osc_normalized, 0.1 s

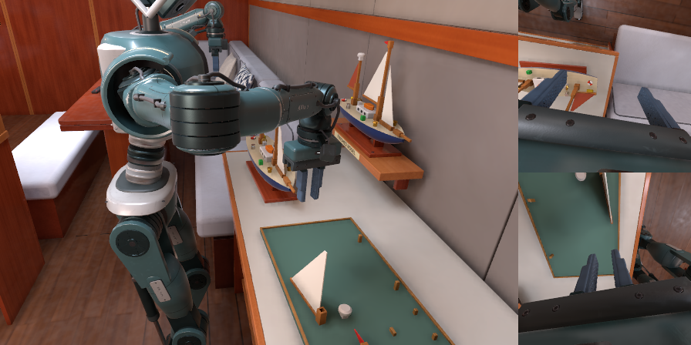R 376 -289 242, 0 0 -100, -95 -30 0, 22. L 174 458 360, 1 -1 -100, 0 100 -1, 110. Base. Camera 197 -957 629, 9 89 -44, 100 -9 2

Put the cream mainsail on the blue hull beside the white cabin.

[0.010, -0.161, -0.041, 0.000, 0.000, 0.000, 0.60, 0.000, 0.000, 0.000, 0.000, 0.000, 0.000, -1.00, 0.000, 0.000, 0.000]
